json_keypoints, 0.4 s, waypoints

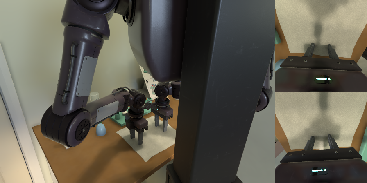R 305 -54 13, 0 0 -100, 92 38 0, 46. L 246 91 13, 0 0 -100, -93 -38 0, 47. Base. Camera -399 250 556, 88 -23 -41, -26 -97 -1
{"right": {"points": [305.4, -53.9, 133.3, 274.9, -66.3, 13.3, 335.8, -41.1, 13.3]}, "left": {"points": [245.4, 90.8, 133.4, 214.7, 78.1, 13.3, 276.4, 103.4, 13.4]}, "base": [0.0, 0.0, 0.000]}

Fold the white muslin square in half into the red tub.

{"right": {"points": [304.5, -54.6, 130.8, 276.0, -66.0, 10.8, 332.4, -42.7, 10.8]}, "left": {"points": [245.4, 91.2, 131.9, 217.4, 79.5, 11.9, 273.6, 102.6, 11.9]}}
